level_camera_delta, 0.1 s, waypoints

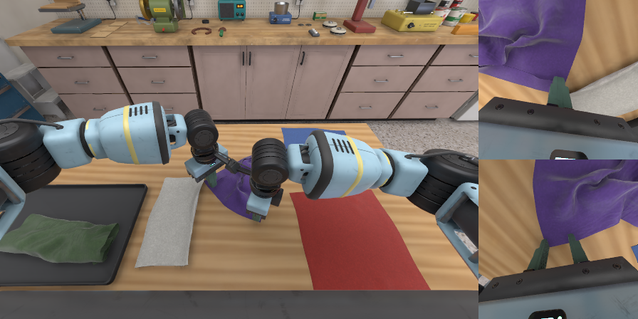R 55 478 235, -2 100 2, 35 -1 94, 39. L -83 479 326, 3 100 -2, -72 0 -69, 0. Base. Head 0 49. Camera 1357, 0 75 66, 100 0 0

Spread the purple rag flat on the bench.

R500500500500499501500 L500500500500499500500 B500500500
